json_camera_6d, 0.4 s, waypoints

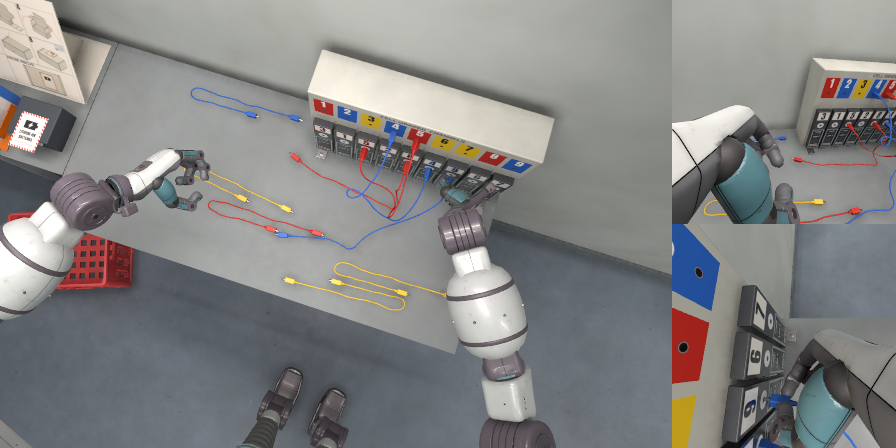R 276 -95 1184, -32 -63 71, 66 39 64, 1, tips 25 41 133, 27 69 136, 9 56 78. L -294 -80 1047, 57 31 76, -24 95 -21, 13, tips 24 -34 134, 26 -82 135, 9 -54 93. Base. Camera 1286, -1 -15 -99
{"right": {"position": [0.276, -0.095, 1.184], "rotation": [0.680, -0.671, -0.295, 0.660, 0.385, 0.645], "gripper": 0.001, "thumb": [0.025, 0.041, 0.133], "index": [0.027, 0.069, 0.136], "middle": [0.009, 0.056, 0.078]}, "left": {"position": [-0.294, -0.080, 1.047], "rotation": [0.783, 0.058, -0.619, -0.239, 0.947, -0.213], "gripper": 0.013, "thumb": [0.024, -0.034, 0.134], "index": [0.026, -0.082, 0.135], "middle": [0.009, -0.054, 0.093]}, "base": [0.000, 0.000, 0.000]}

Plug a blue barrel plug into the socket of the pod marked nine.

{"right": {"position": [0.279, -0.103, 1.186], "rotation": [0.680, -0.670, -0.296, 0.660, 0.386, 0.644], "gripper": 0.000, "thumb": [0.027, 0.051, 0.129], "index": [0.029, 0.059, 0.130], "middle": [0.009, 0.056, 0.078]}, "left": {"position": [-0.294, -0.080, 1.047], "rotation": [0.782, 0.056, -0.621, -0.238, 0.947, -0.214], "gripper": 0.013, "thumb": [0.024, -0.034, 0.133], "index": [0.026, -0.081, 0.135], "middle": [0.009, -0.054, 0.092]}, "base": [0.000, 0.000, 0.000]}
